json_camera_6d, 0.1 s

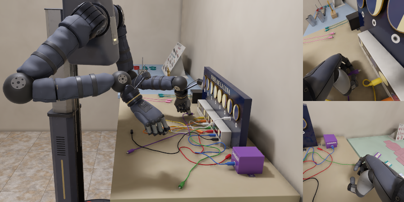R 23 113 1058, 22 83 51, 72 22 -66, 10, tips 17 29 107, 18 65 107, 7 43 74, -10 40 66, -21 39 59. L 199 79 1598, 31 94 17, 11 14 -98, 0, tips 17 -36 106, 19 -56 107, 7 -45 63, -10 -43 56, -22 -42 51. Base. Camera 558, 2 -96 -30
{"right": {"position": [0.023, 0.113, 1.058], "rotation": [0.664, -0.511, 0.546, 0.715, 0.222, -0.663], "gripper": 0.010, "thumb": [0.017, 0.029, 0.107], "index": [0.018, 0.065, 0.107], "middle": [0.007, 0.043, 0.074], "ring": [-0.010, 0.040, 0.066], "little": [-0.021, 0.039, 0.059]}, "left": {"position": [0.199, 0.079, 1.598], "rotation": [0.945, -0.321, 0.054, 0.105, 0.145, -0.984], "gripper": 0.000, "thumb": [0.017, -0.036, 0.106], "index": [0.019, -0.056, 0.107], "middle": [0.007, -0.045, 0.063], "ring": [-0.010, -0.043, 0.056], "little": [-0.022, -0.042, 0.051]}, "base": [0.000, 0.000, 0.000]}

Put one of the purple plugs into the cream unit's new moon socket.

{"right": {"position": [0.024, 0.113, 1.058], "rotation": [0.664, -0.511, 0.546, 0.715, 0.222, -0.663], "gripper": 0.010, "thumb": [0.017, 0.029, 0.107], "index": [0.018, 0.065, 0.107], "middle": [0.007, 0.043, 0.073], "ring": [-0.010, 0.040, 0.066], "little": [-0.021, 0.039, 0.058]}, "left": {"position": [0.217, 0.083, 1.600], "rotation": [0.936, -0.346, 0.060, 0.116, 0.144, -0.983], "gripper": 0.000, "thumb": [0.021, -0.059, 0.090], "index": [0.024, -0.034, 0.090], "middle": [0.007, -0.044, 0.063], "ring": [-0.011, -0.043, 0.055], "little": [-0.021, -0.041, 0.051]}, "base": [0.000, 0.000, 0.000]}
